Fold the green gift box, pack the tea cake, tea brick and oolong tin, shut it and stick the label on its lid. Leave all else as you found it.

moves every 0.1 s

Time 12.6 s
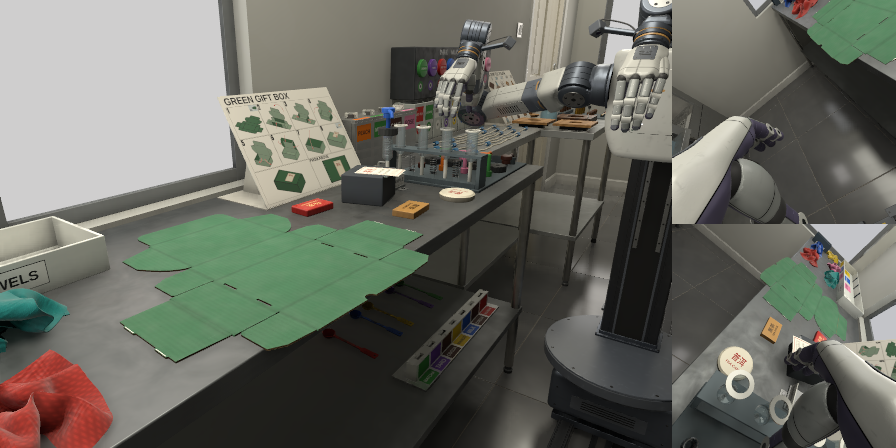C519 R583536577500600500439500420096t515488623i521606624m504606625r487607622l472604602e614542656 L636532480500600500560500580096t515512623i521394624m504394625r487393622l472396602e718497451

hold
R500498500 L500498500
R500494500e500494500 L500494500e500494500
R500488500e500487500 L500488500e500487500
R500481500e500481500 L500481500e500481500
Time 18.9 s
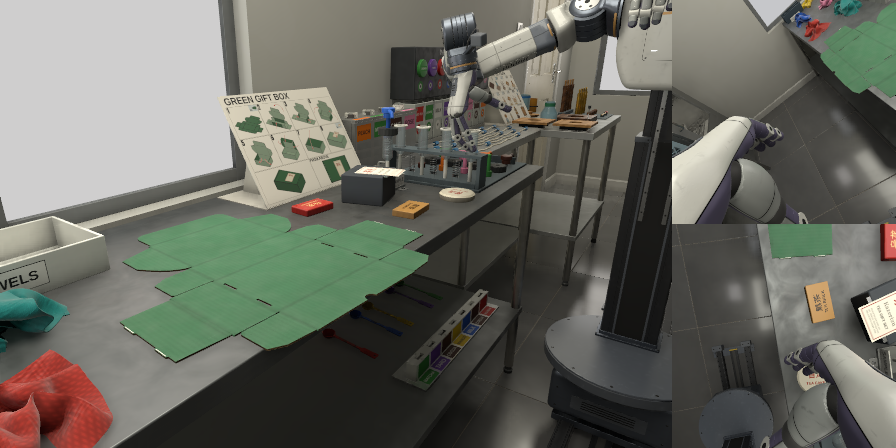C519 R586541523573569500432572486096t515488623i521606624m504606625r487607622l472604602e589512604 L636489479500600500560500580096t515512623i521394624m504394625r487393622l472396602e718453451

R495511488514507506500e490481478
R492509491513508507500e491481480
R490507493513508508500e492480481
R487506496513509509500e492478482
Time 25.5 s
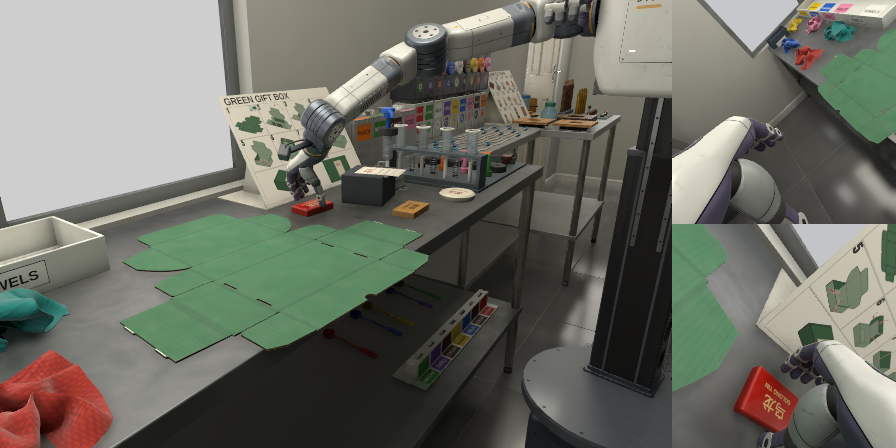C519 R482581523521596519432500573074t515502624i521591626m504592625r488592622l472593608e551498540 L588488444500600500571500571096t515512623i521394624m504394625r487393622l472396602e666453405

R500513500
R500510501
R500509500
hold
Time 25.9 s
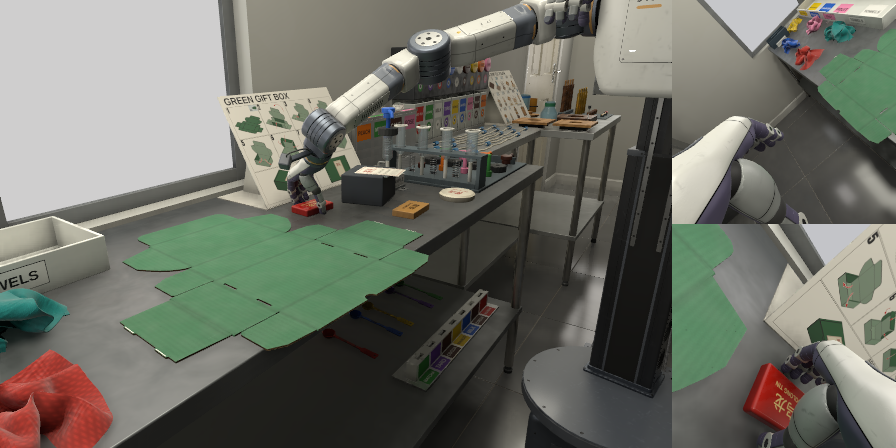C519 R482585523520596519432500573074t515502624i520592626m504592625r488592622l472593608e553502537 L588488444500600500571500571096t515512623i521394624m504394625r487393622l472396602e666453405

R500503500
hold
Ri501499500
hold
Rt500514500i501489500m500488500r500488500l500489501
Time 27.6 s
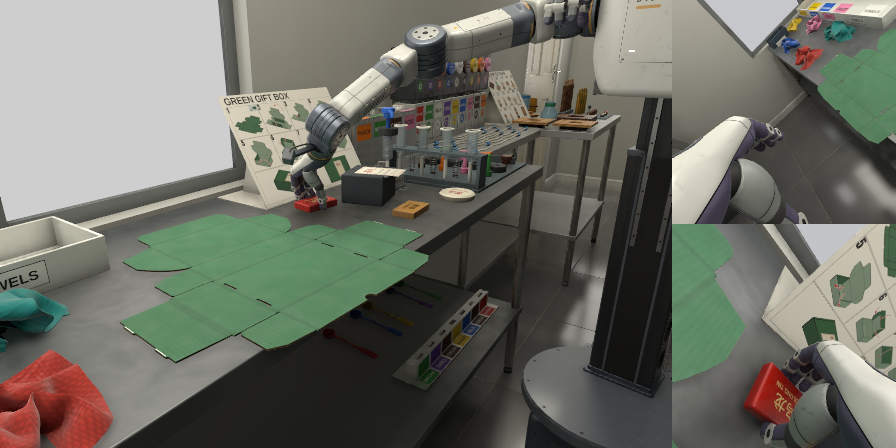C519 R485579519520596519432500573053t516512625i520581626m504581626r487580621l472578609e551499540 L588489444500600500571500570096t515512623i521394624m504394625r487393622l472396602e666453405

R535475475500497500500e493473519
R543486472500496500500
R545494472500497499500
R547497473500497499500
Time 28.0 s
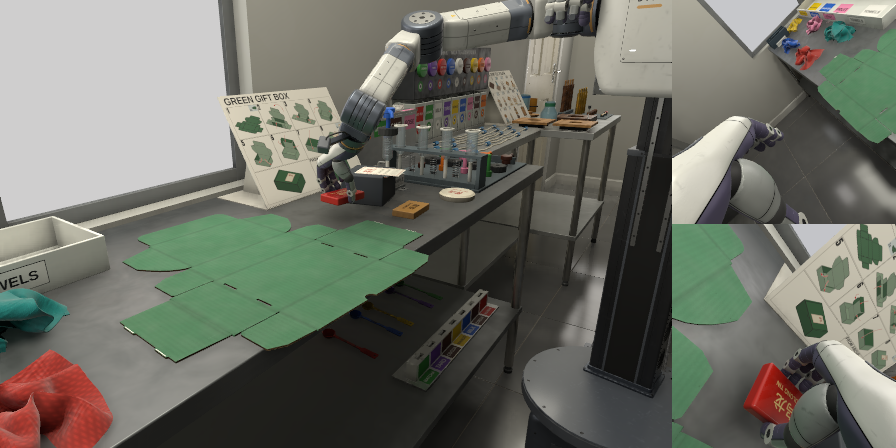C519 R503574509519596520428500570053t516512625i520581626m504581626r487580621l472578609e549491546 L588488444500600500571500571096t515512623i521394624m504394625r487393622l472396602e666453405

R547498475500496499500
R549498482500496499500
R552498492500497499500e499496507
R553499502500497500500e499495513
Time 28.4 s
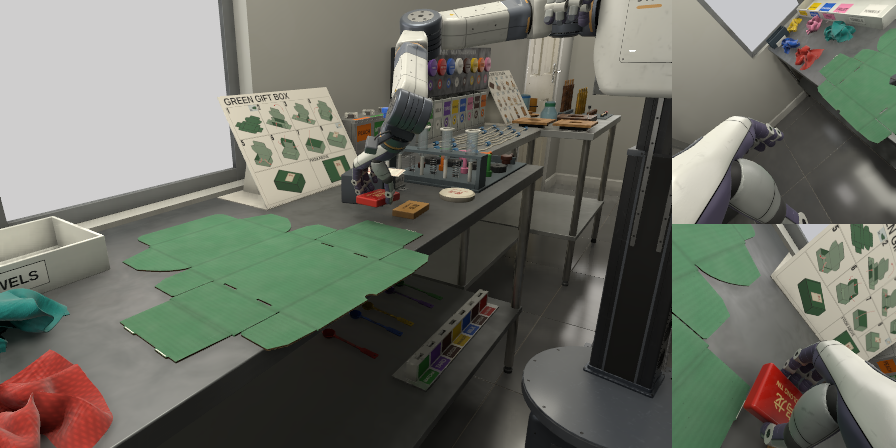C519 R523573503518596521425499566053t516512625i520581626m504581626r487580621l472578609e549490548 L588489444500600500571500570096t515512623i521394624m504394625r487393622l472396602e666453405

R553500508500497499500e500498517
R551500515500497499500t499514498e500498518
R547500523500496499500
R542500532500496499500
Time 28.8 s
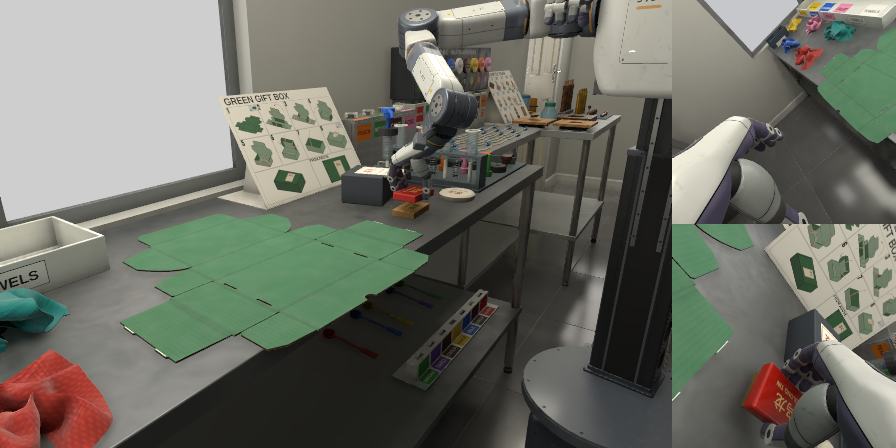C519 R543573510516596522421500562053t515513625i520581626m504581626r487580621l472578609e549489556 L588489444500600500571500570096t515512623i521394624m504394625r487393622l472396602e666454405

R537500538500496499500
R533500543500496499500
R530500545501495499500
R525500547501496500500e510494541
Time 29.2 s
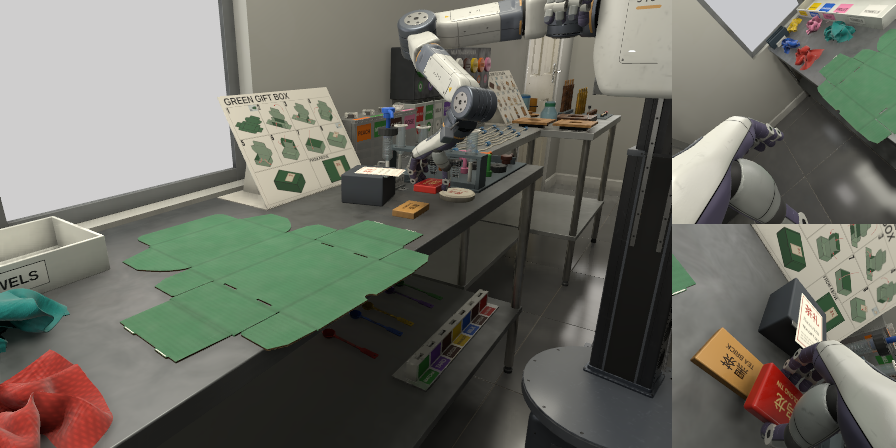C519 R556573528516596523417500556053t515513625i520581626m504581626r487580621l472578609e551489571 L588488444500600500571500570096t515512623i521394624m504394625r487393622l472396602e666454405

R520501549500496500500
R514501551500496500500
R509502553501497499500
R498506550500498499500
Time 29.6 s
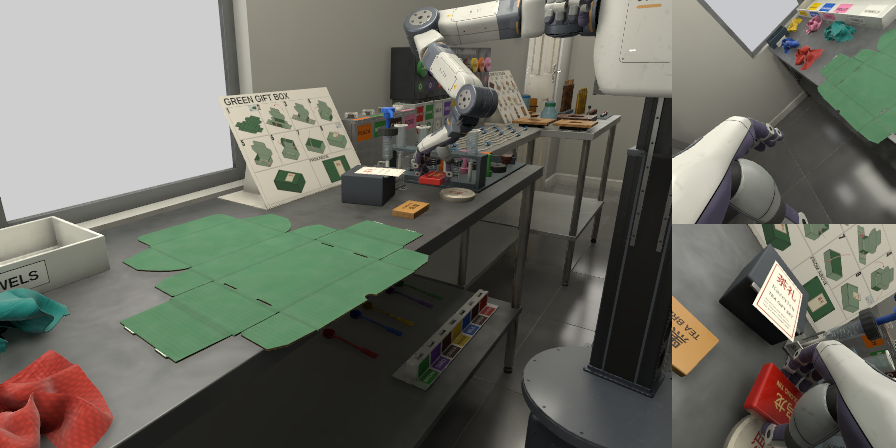C519 R561574548515596524415500553053t515513625i520581626m504581626r487580621l472578609e559486591 L588488444500600500571500570096t515512623i521394624m504394625r487393622l472396602e666453405

R482512544
R478517532500499500500
R486520516
R495518503
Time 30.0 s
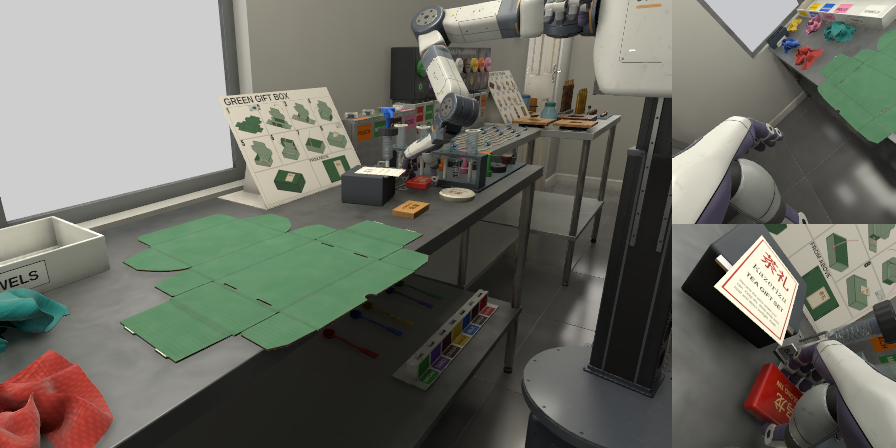C519 R555581559515596523414501551053t515513625i520581626m504581626r487580621l472578609e566484602 L588488444500600500571500571096t515512623i521394624m504394625r487393622l472396602e666453405

R499513498
R500509499
R501507500
R501505501
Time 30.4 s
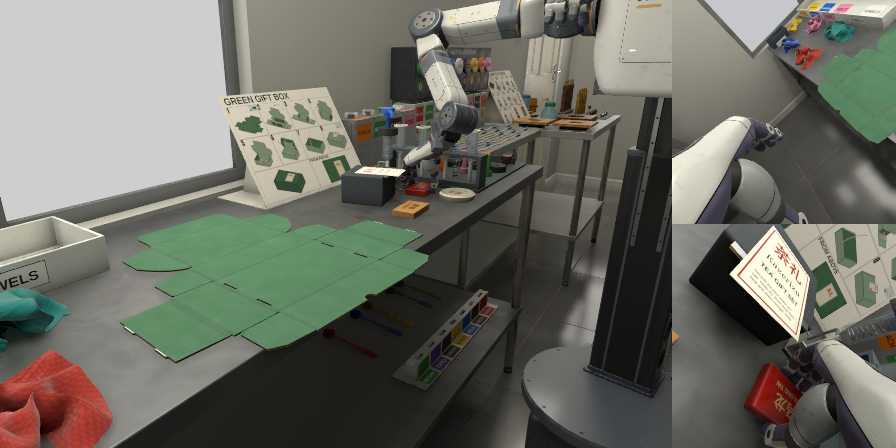C519 R554585559515596524414500551053t515513625i520581626m504581626r487580621l472578609e564486599 L588488444500600500571500571096t515512623i521394624m504394625r487393622l472396602e666453405

R500503500
R500502500
Rt499513498i501495499m501493498r501499501
hold
Rt499510499i500496500m500495499
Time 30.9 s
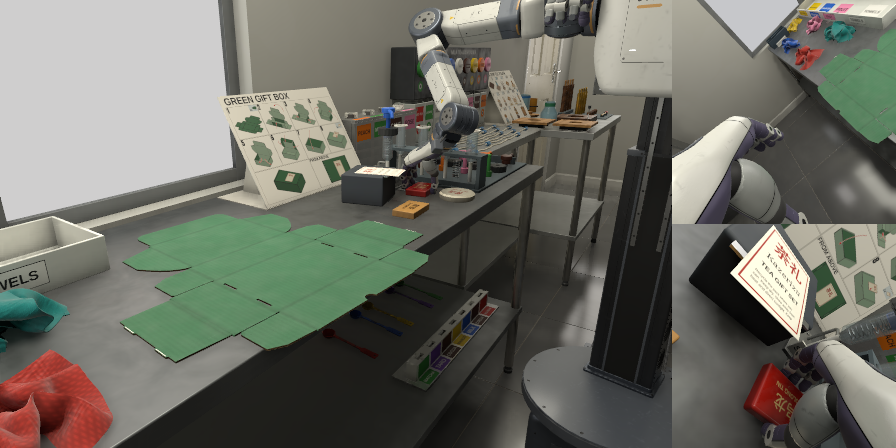C519 R554585559514596524414500552053t515512624i520581625m504581625r488580622l472578609e564486599 L588488444500600500571500570096t515512623i521394624m504394625r487393622l472396602e666453405

Rt500504500i500499500m500499500r500499500
Rt500499500i500501500m500502500r499501499l500501500
Rt500497500i500504500m500504500r499503499l500504500
Rt500496500i500506500m500505500r500505500l500506500
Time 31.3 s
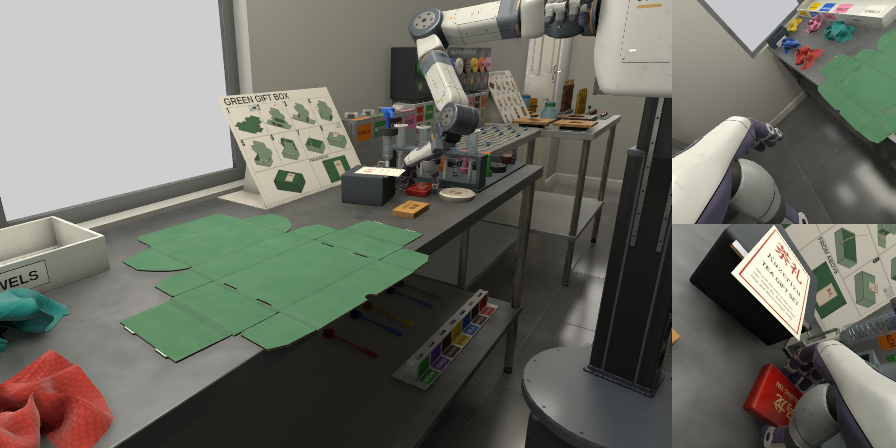C519 R554585559514596524414500551058t515509624i520582625m504584625r487582621l472581609e564486599 L588488444500600500571500571096t515512623i521394624m504394625r487393622l472396602e666453405

Rt500494500i500509500m500506500r500507500l501509500
Rt500496500i501509500m500504500
Ri502508500r500503500
R500499500
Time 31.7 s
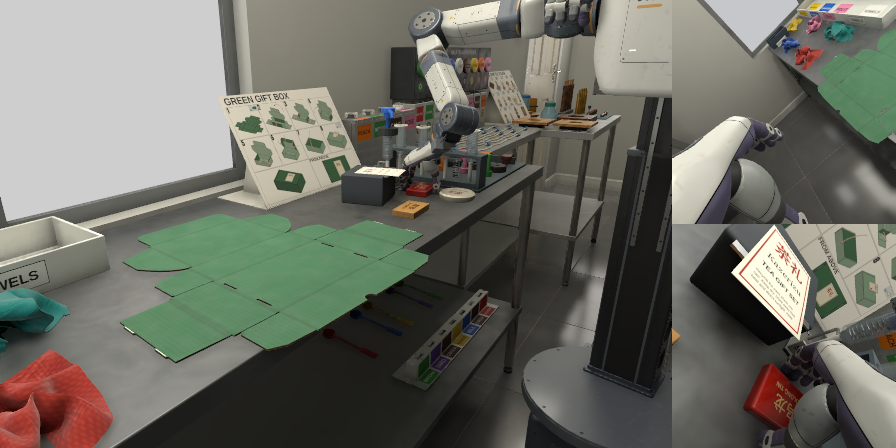C519 R555585559514596524414500551070t515505624i521591625m504588625r487588621l473589609e564486599 L588488444500600500571500571096t515512623i521394624m504394625r487393622l472396602e666453405

R502486498l500501500
R506472494i501499500
R514468486i500496500l499502500
R521474479t500501500i499496500
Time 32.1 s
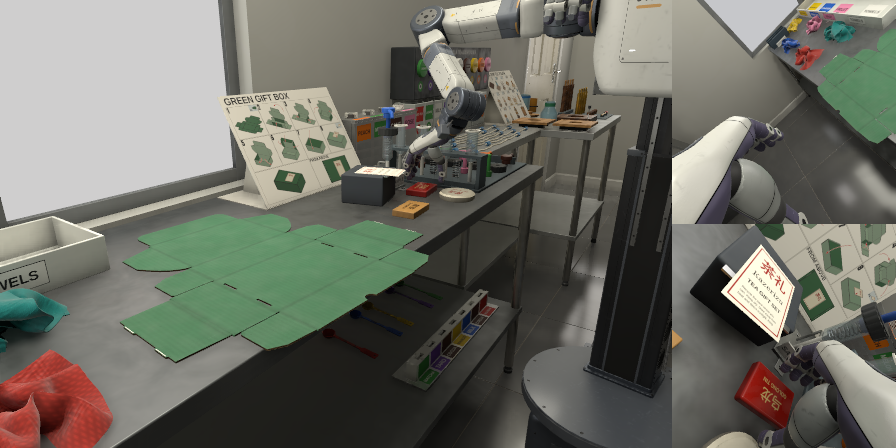C519 R558575555514596523414500552069t515505624i522590625m504589625r487589621l473590609e565485601 L588488444500600500571500570096t515512623i521394624m504394625r487393622l472396602e666453405

R520482471
R517487466
R514490462
R509493461
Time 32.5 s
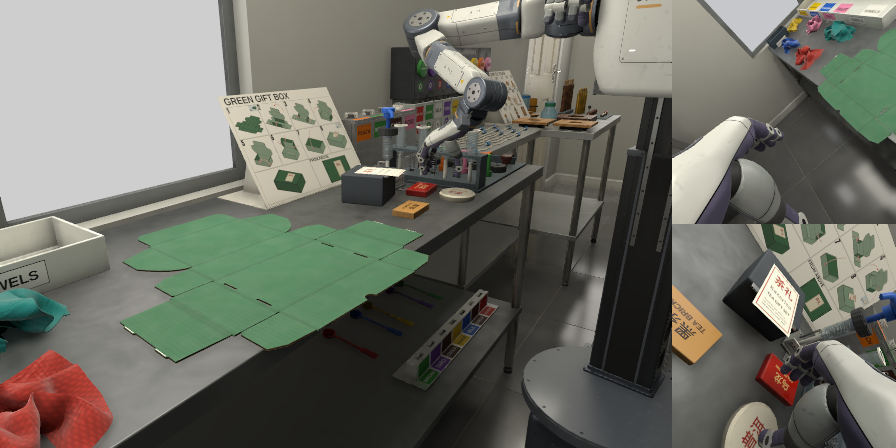C519 R565569541514596523414500551068t515505624i521589625m504589625r487589621l473589609e559487590 L588489444500600500571500571096t515512623i521394624m504394625r487393622l472396602e666453405

R495497462
R480500464500499500500e487501466
R471502464
R469502464500499500500
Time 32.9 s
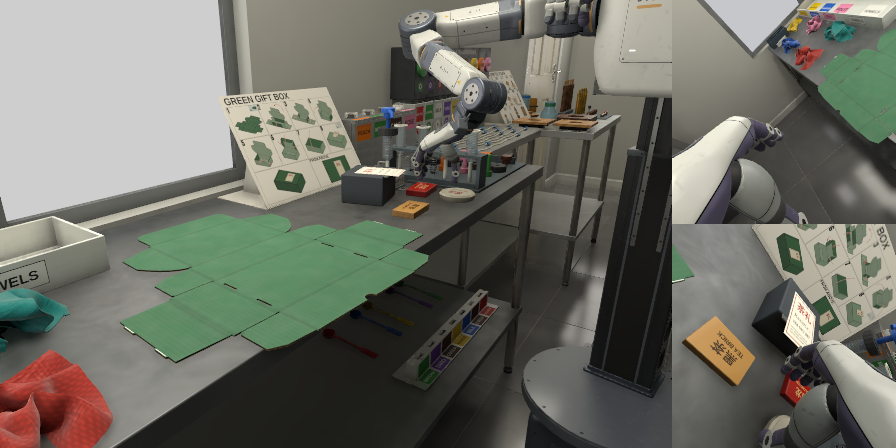C519 R557570526514596524414500551068t515505624i521589625m504589625r487589621l473589609e553489576 L588488444500600500571500571096t515512623i521394624m504394625r487393622l472396602e666453405

R470502464500499500500
R471501464
R471501464500499500500e494500469
R472501466e495499470
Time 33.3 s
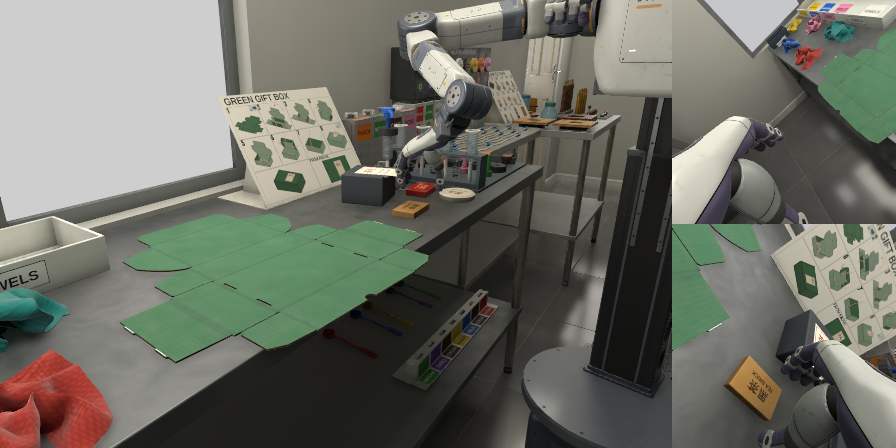C519 R545570512514596525413500550068t515505624i521589625m504589625r487589621l473589609e550489563 L588488444500600500571500571096t515512623i521394624m504394625r487393622l472396602e666453405

R482501479
hold
R499500499
hold
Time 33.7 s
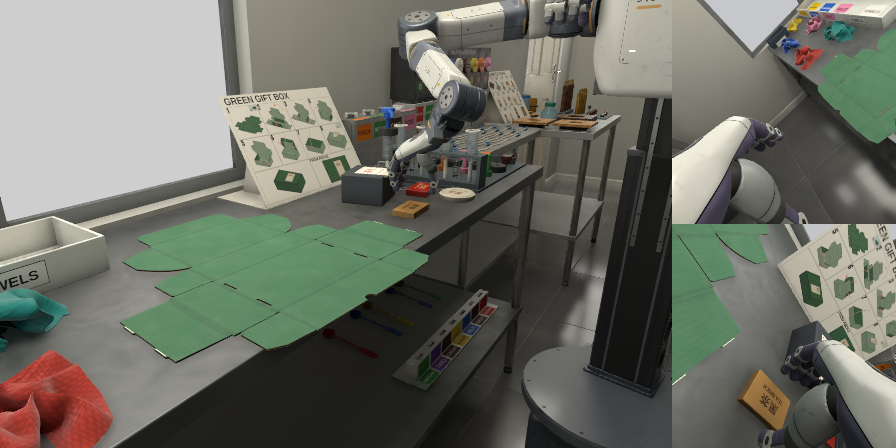C519 R542570508514596524413500550068t515505624i521589625m504589625r487589621l473589609e549489558 L588488444500600500571500570096t515512623i521394624m504394625r487393622l472396602e666453405

hold
R498510508t500498500i500501500m500501500r500502500l500503499
R495521515
R495528518m500501500
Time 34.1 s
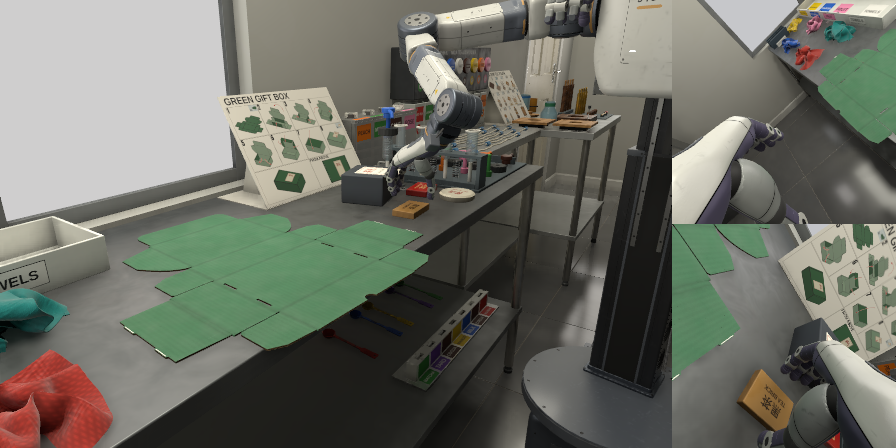C519 R541575511514596524413500550070t515504624i521589625m504589625r487590621l473592608e550491560 L588489444500600500571500571096t515512623i521394624m504394625r487393622l472396602e666453405

R496527514
R498521508
R499514503
R500510500
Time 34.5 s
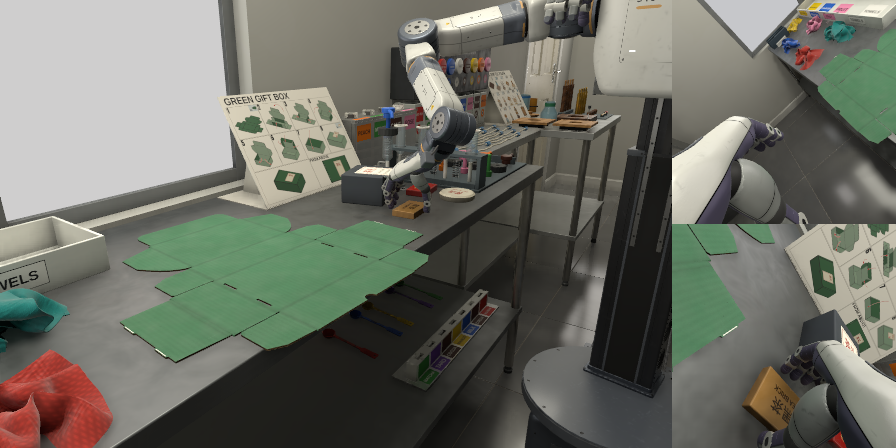C519 R540583514514596524413500550071t515504624i521590625m504590625r487590621l473592608e550494561 L588488444500600500571500571096t515512623i521394624m504394625r487393622l472396602e666453405

R500508500
R500506500
hold
hold
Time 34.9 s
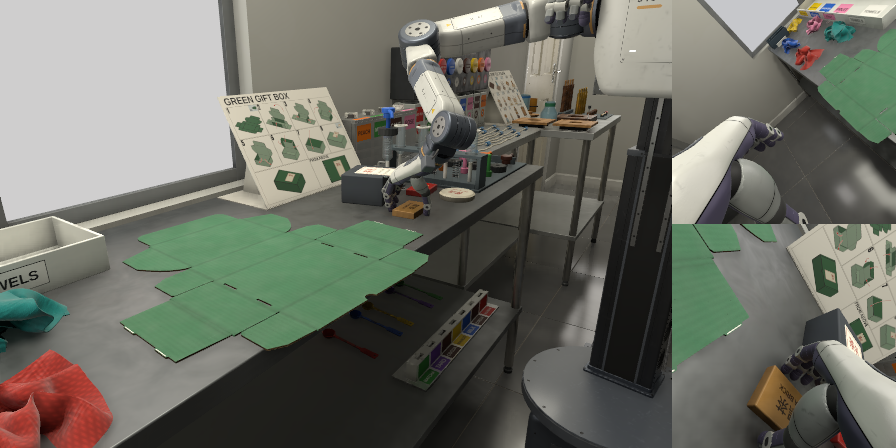C519 R540585514513596525413499549071t515504624i520590625m504590625r487590621l473592608e551496561 L588488444500600500571500571096t515512623i521394624m504394625r487393622l472396602e666453405

hold
Rt500506500i501493500m500494500r500493500l500495501
Rt500512500i501487500m500488500r500487500l500488501
Rt500512500m500488500r500488500l500487500
Rt500511500i501487500m500488500r500489500l500489500
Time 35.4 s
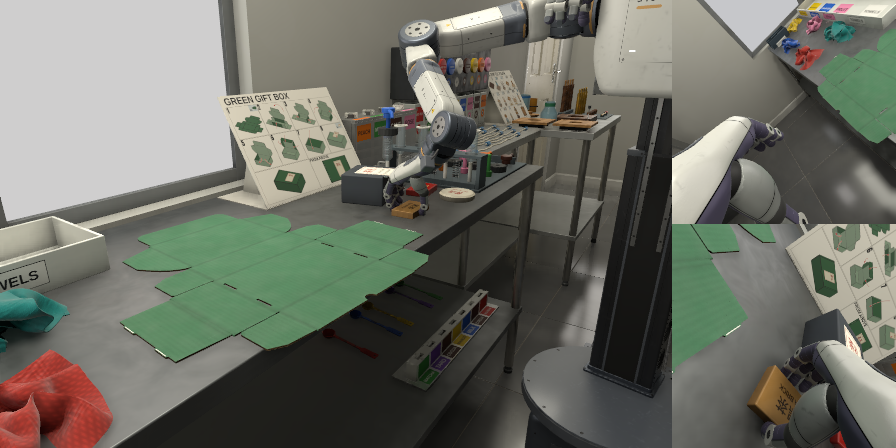C519 R540585514513596525413499550052t515513624i521582625m504579626r487578621l473578609e551496561 L588488444500600500571500570096t515512623i521394624m504394625r487393622l472396602e666453405

R501502500499499499500t500499500i501500500m500499500r500497500l500498500
Rt500504499i500499500m500499499e499496498
Rt500511499i500497500m500498499
Rt500513499i500496500
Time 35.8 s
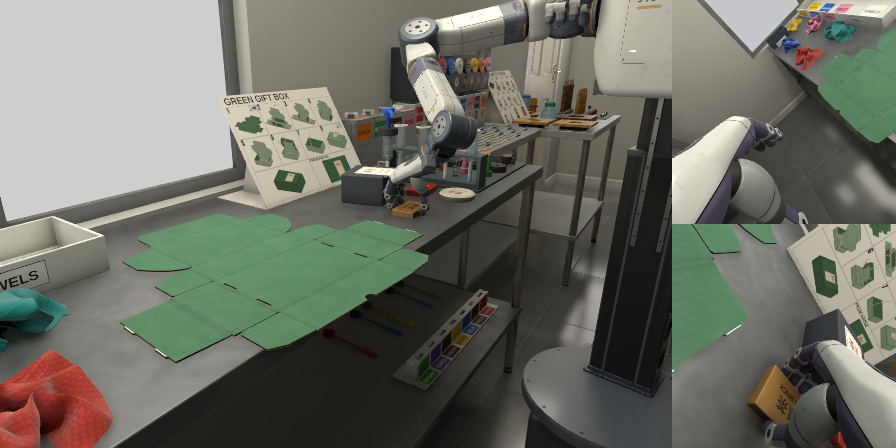C519 R540585514513596524413499549051t516514624i520582625m504580626r487576621l473578609e550494560 L588488444500600500571500571096t515512623i521394624m504394625r487393622l472396602e666454405

Rt500511499i501495500m501496499r501498500
Rt500512499i501492500m501492499l499497500
R502499500
R508484496l500498500
R516469495500501499500
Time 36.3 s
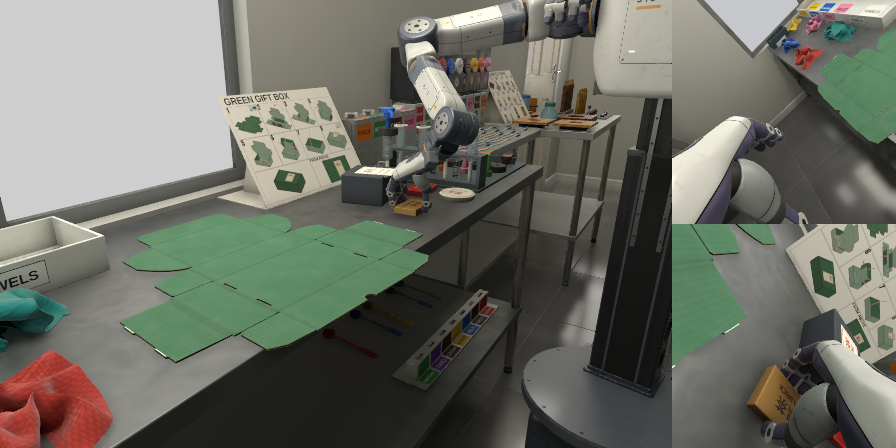C519 R542581513513596524413500549050t516514625i521580625m504579626r488575621l472575609e550494561 L588489444500600500571500571096t515512623i521394624m504394625r487393622l472396602e666454405

R525467509t500514498m500494498r500499500
R531477527
R532486540500501500500
R529491544
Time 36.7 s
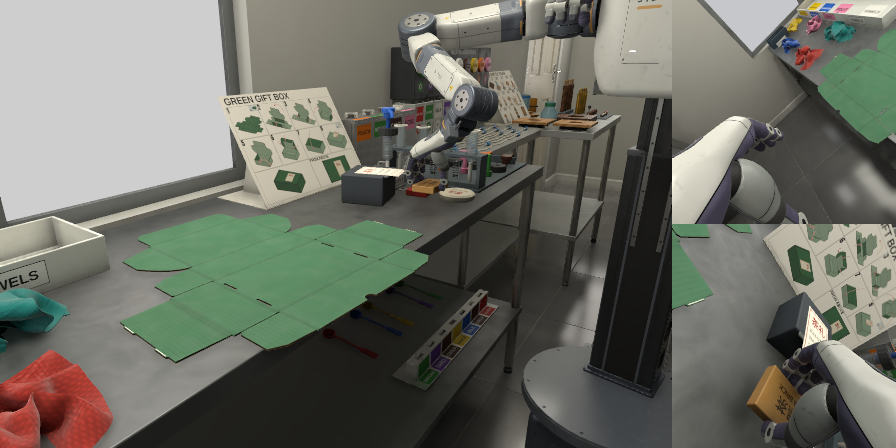C519 R554572524513596523413500550050t516514625i521580626m504579626r488574621l473575609e551490571 L588488444500600500571500570096t515512623i521394624m504394625r487393622l472396602e666454405

R524495547e512491541
R518497549501501499500
R511499551
R504501551500501500500
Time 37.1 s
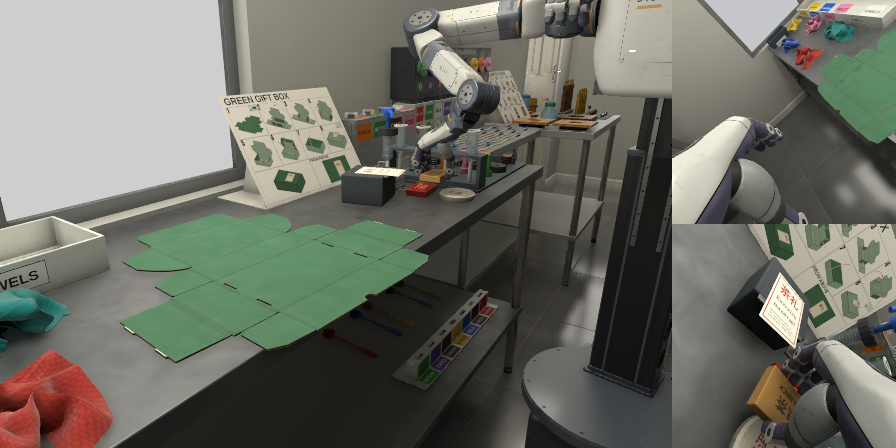C519 R560571545514596524414500551050t516514625i521580626m504579626r488574621l473575609e558487589 L588489444500600500571500571096t515512623i521394624m504394625r487393622l472396602e666453405

R489504547
R478508540
R481514524501500500500
R492518509
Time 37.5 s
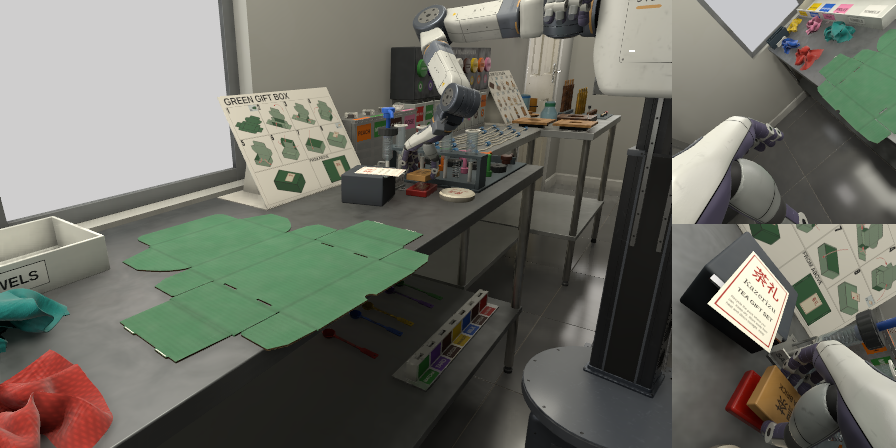C519 R554575558514596524414500551050t516514625i521580626m504579626r488574621l473575609e567484604 L588488444500600500571500570096t515512623i521394624m504394625r487393622l472396602e666453405

R498516500
R499511499
R500507499
R500506500
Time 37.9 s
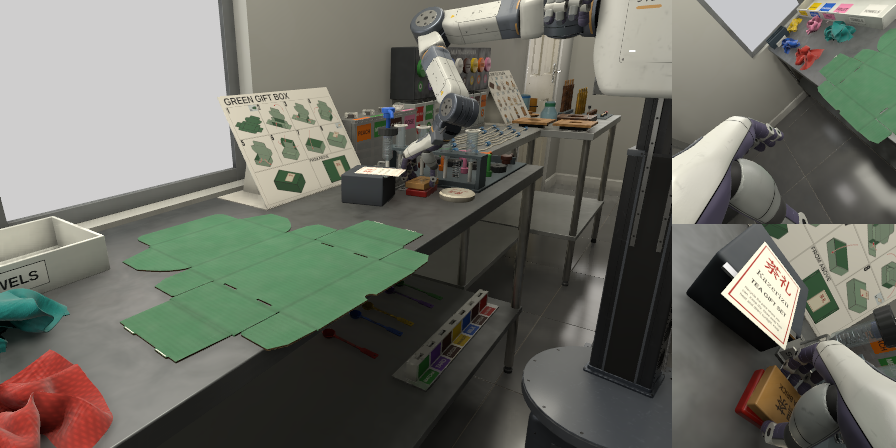C519 R554580558514596524414500551050t516514625i521580626m504579626r488574621l473575609e565485601 L588488444500600500571500571096t515512623i521394624m504394625r487393622l472396602e666453405

R500504500
hold
hold
hold
hold
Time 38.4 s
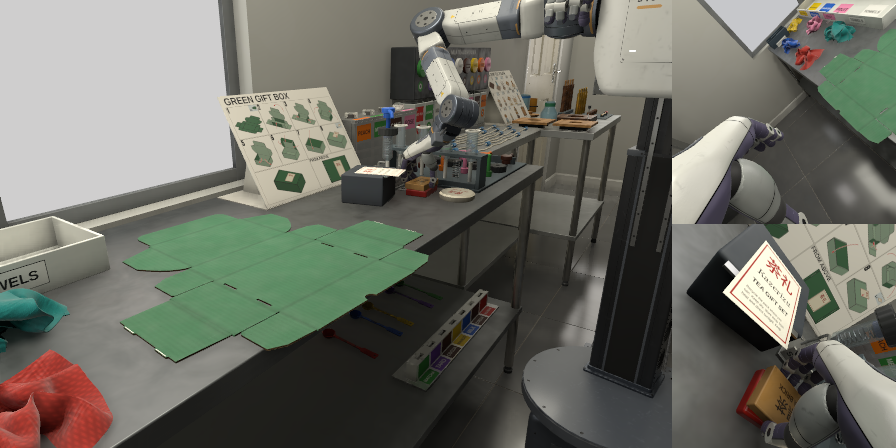C519 R554580558514596524414499551050t516514625i521580626m504579625r488574621l473575609e565486601 L588488444500600500571500570096t515512623i521394624m504394625r487393622l472396602e666453405

Le495513499
Le491525498
Le487533500
Le487533502
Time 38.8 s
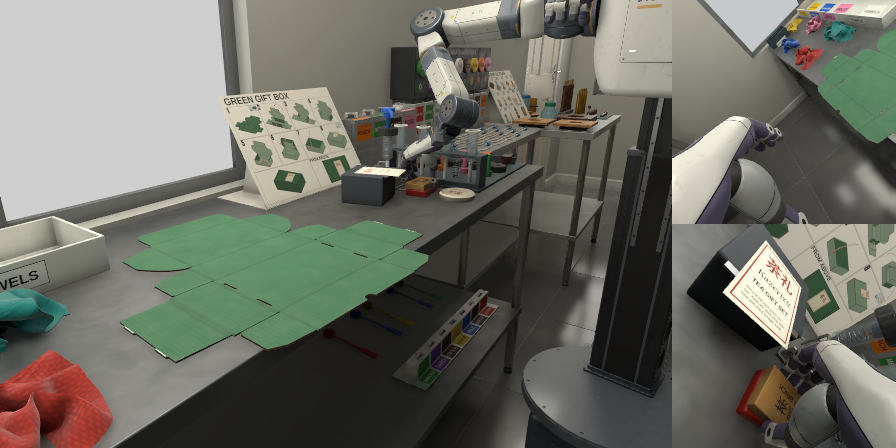C519 R554580558514596524414499551050t516514625i521580626m504579625r488574621l473575609e565486600 L588488444500600500571500570096t515512623i521394624m504394625r487393622l472396602e663461404

Le488532503
hold
hold
hold
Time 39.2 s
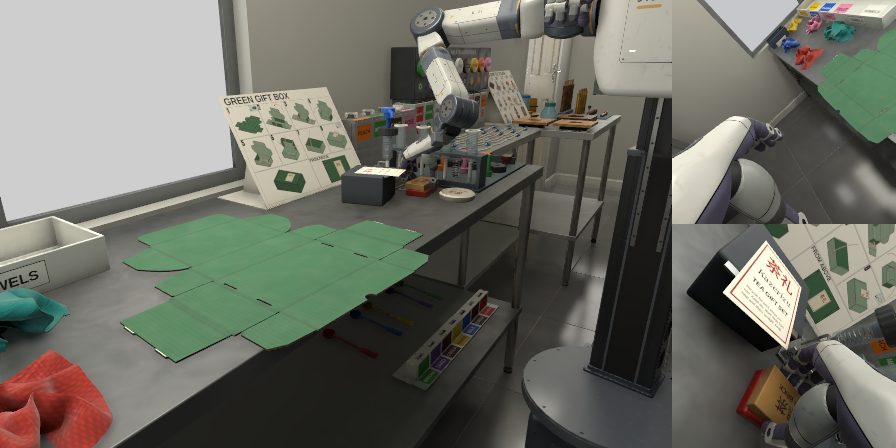C519 R554580558514596524414499551050t516514625i521580626m504579625r488574621l473575609e565486600 L588489444500600500571500571096t515512623i521394624m504394625r487393622l472396602e660470405

hold
Li499500500m500509500r500502500
Li497500500m500530494r500525500l501510505
Li495500500m501552474r501555484l504540505
Lm502549454r502558459l507562483
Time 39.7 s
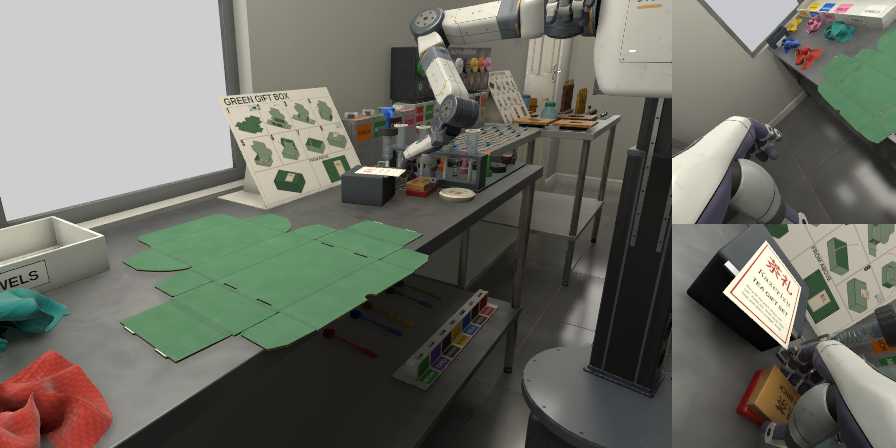C519 R554580558514596524414499551050t516514625i521580626m504579625r488574621l473575609e565486600 L588488444500600500571500571086t515512623i518395624m504429616r488424620l473412609e660469405

Li497500500m502528458r502536447l506550456
Lr501511464l503522457
Ll500501478
Lr500499497l500500494
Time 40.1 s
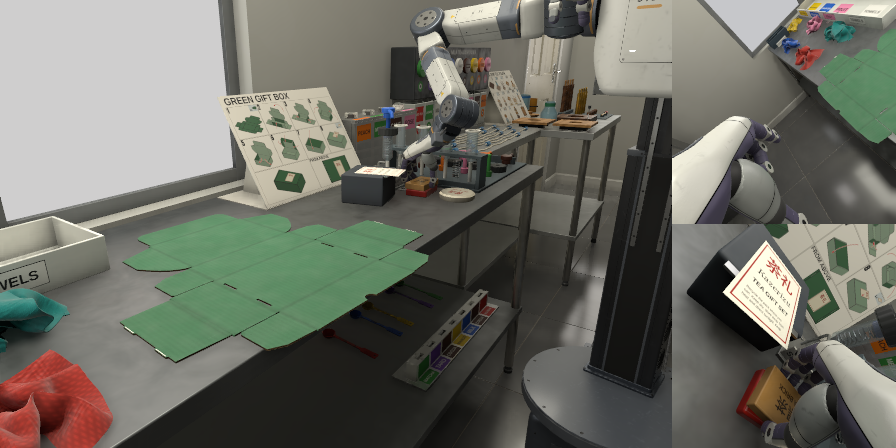C519 R554580558514596524414499551050t516514625i521580626m504579625r488574621l473575609e565486600 L588488444500600500571500571072t515512623i515395624m506456575r490460568l479462564e660469405

Rt499510499i499495499m500496499 L500501498t500494501i500511501r500500498l500499496
Rt500503500i500499500m500499500 L502506490499502502500t500488501i500516500e511502491
R501498500t500499500i500501500m500501500r500501500l500501500 L504512482498504503500t500486501i500515496e520506484
R504485497t500497500i500504500m500504500r500504500l500504500 L505515476498505504500t500488497i500514485
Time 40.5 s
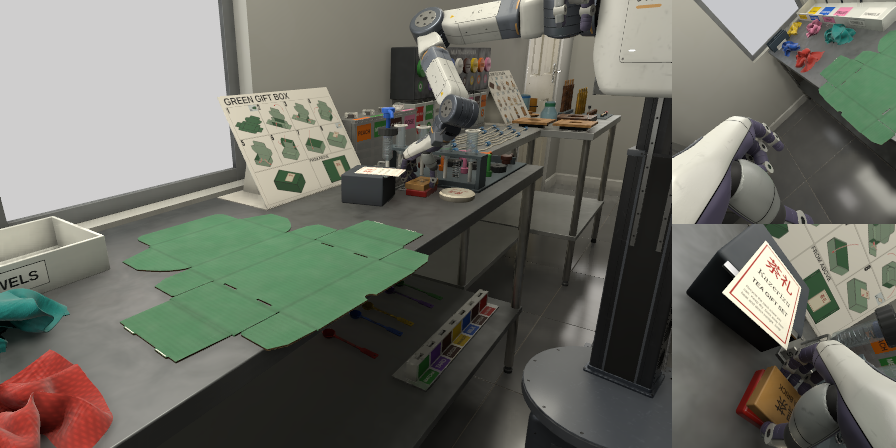C519 R554580558514596524414500551052t516513625i521581625m504580626r488574621l473576609e565485601 L589491441498600499573503569052t515501624i515411623m506457575r490460566l478461560e663470402

R508471493t500495500i500505500m500505500r500507500l500507500 L506515475498506504500t500489491i501512484
R514468486t500493500i500507500m500507500r500512500l500510500 L506515476498506505500t500488483i501508489
R520475478t500496500i500503500m500504500 L506515477498505505500t501491486
R521483470 L505515476498505504500t499496496i500502498
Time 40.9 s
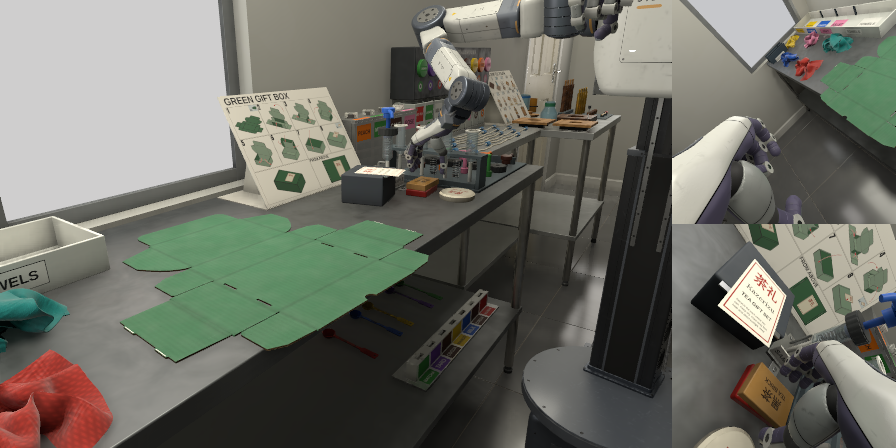C519 R559569553514596524414500551065t516507625i521587625m504587626r488586621l473586609e565484601 L591497431491600496577509563030t516485609i516424608m506457575r490460566l478461560e674477395

R517487465l500501500e477503466 L504515475498505504500t500492500i502509497m500500497r500500498l501500498
R513491462l500501500 L504515475499505504500t499499499i500502499m500500499r501500500l501500500
R510491460500498499500l500502500 L506515476499505505500t501494497i501505499m500500498r500500499l501500498
R506486455498492499500 L506514476498505505500t501501497i499495502m500500502r500500501l500500501
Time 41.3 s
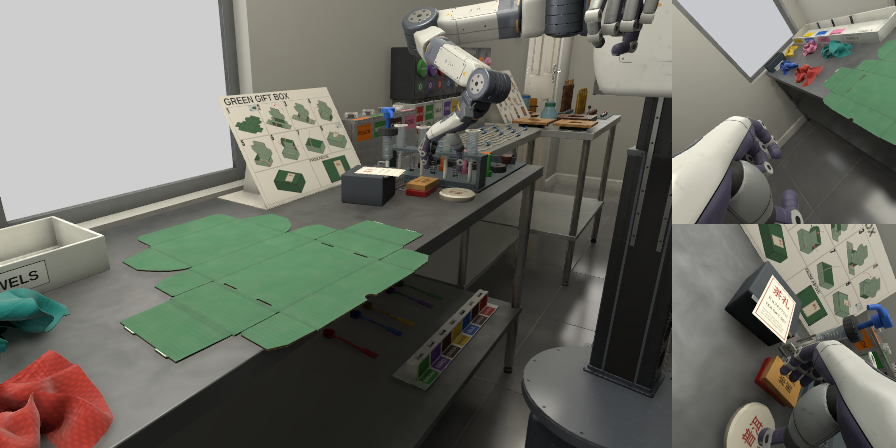C519 R565565538514596524414500550065t516506625i521587625m504587626r488587621l473588609e556486585 L592503421485599495581515557023t516481608i517429606m506456573r490460565l479461559e685483390

R501480450496486498500 L506514477498505504500
R498478447495483498500 L505515477498505504500
R498478447495483498500e489490464 L505515477498505504500
R498477447495482498500 L505514476498505505500
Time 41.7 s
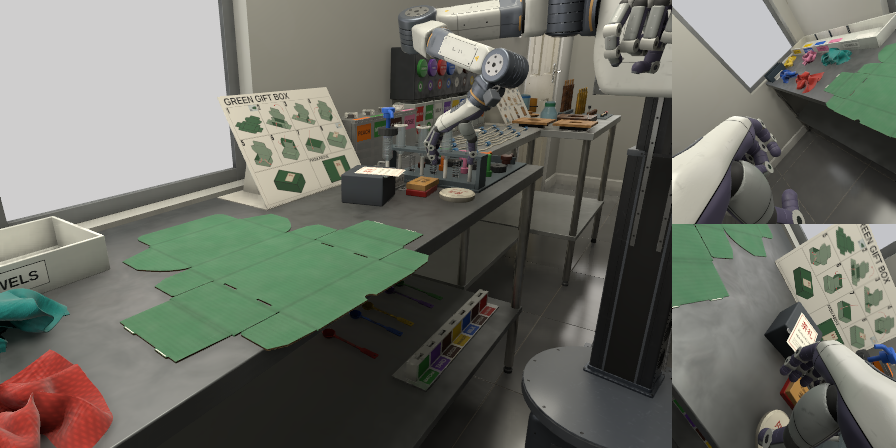C519 R565556517511597521405504531065t516506625i521587625m504587626r488587621l473589609e551485571 L594509411479598493584522550026t517481606i516425608m506456575r490460566l479461560e697488388

R498477447496482498500 L505515476498506505500
R498477447495482498500 L506515476498505505500e528508498
R498477447495482498500 L506515476498505504500e526507499
R498478447495482498500 L505514476498505504500e527506499
